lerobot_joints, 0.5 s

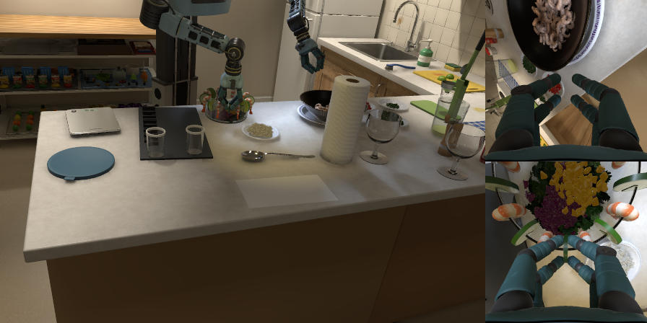R joints 66 40 -88 80 83 -76 -11, 483 -193 997, -14 10 -99, 63 78 -1, 3, tips 19 -10 131, 19 9 131, -19 9 131, -19 -10 131. L joints 70 70 -95 118 35 -59 77, 511 308 1074, 57 12 -81, -80 -13 -58, 15, tips 19 16 131, 19 -15 131, -19 -16 131, -19 15 131. Torso joints 913. Base. Camera 1552 -1268 1570, -59 65 -47, 71 70 9
{"right_j1.pos": 65.6, "right_j2.pos": 40.2, "right_j3.pos": -88.0, "right_j4.pos": 80.5, "right_j5.pos": 83.4, "right_j6.pos": -75.6, "right_j7.pos": -11.2, "right_grip.pos": 2, "right_thumb_x.pos": 18.6, "right_thumb_y.pos": -9.6, "right_thumb_z.pos": 131.0, "right_index_x.pos": 18.6, "right_index_y.pos": 9.4, "right_index_z.pos": 130.9, "right_middle_x.pos": -18.6, "right_middle_y.pos": 9.0, "right_middle_z.pos": 130.7, "right_ring_x.pos": -18.6, "right_ring_y.pos": -10.2, "right_ring_z.pos": 130.7, "left_j1.pos": 69.6, "left_j2.pos": 70.5, "left_j3.pos": -95.4, "left_j4.pos": 117.9, "left_j5.pos": 34.6, "left_j6.pos": -59.5, "left_j7.pos": 76.5, "left_grip.pos": 13, "left_thumb_x.pos": 18.5, "left_thumb_y.pos": 15.7, "left_thumb_z.pos": 131.1, "left_index_x.pos": 18.6, "left_index_y.pos": -15.1, "left_index_z.pos": 131.2, "left_middle_x.pos": -18.6, "left_middle_y.pos": -15.7, "left_middle_z.pos": 131.0, "left_ring_x.pos": -18.6, "left_ring_y.pos": 15.3, "left_ring_z.pos": 130.8, "t1.pos": 913.5, "forward.pos": 0.0, "left.pos": 0.0, "turn_left.pos": 0.0}

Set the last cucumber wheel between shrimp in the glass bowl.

{"right_j1.pos": 65.6, "right_j2.pos": 40.2, "right_j3.pos": -87.9, "right_j4.pos": 80.4, "right_j5.pos": 83.4, "right_j6.pos": -75.6, "right_j7.pos": -11.2, "right_grip.pos": 11, "right_thumb_x.pos": 18.3, "right_thumb_y.pos": -14.2, "right_thumb_z.pos": 130.9, "right_index_x.pos": 18.6, "right_index_y.pos": 14.1, "right_index_z.pos": 130.9, "right_middle_x.pos": -18.6, "right_middle_y.pos": 14.1, "right_middle_z.pos": 130.8, "right_ring_x.pos": -18.6, "right_ring_y.pos": -15.2, "right_ring_z.pos": 130.7, "left_j1.pos": 69.6, "left_j2.pos": 70.5, "left_j3.pos": -95.4, "left_j4.pos": 117.9, "left_j5.pos": 34.6, "left_j6.pos": -59.5, "left_j7.pos": 76.5, "left_grip.pos": 13, "left_thumb_x.pos": 18.5, "left_thumb_y.pos": 16.0, "left_thumb_z.pos": 131.2, "left_index_x.pos": 18.6, "left_index_y.pos": -15.5, "left_index_z.pos": 131.0, "left_middle_x.pos": -18.6, "left_middle_y.pos": -15.8, "left_middle_z.pos": 130.9, "left_ring_x.pos": -18.6, "left_ring_y.pos": 15.7, "left_ring_z.pos": 130.7, "t1.pos": 913.5, "forward.pos": -0.1, "left.pos": 0.0, "turn_left.pos": 0.0}
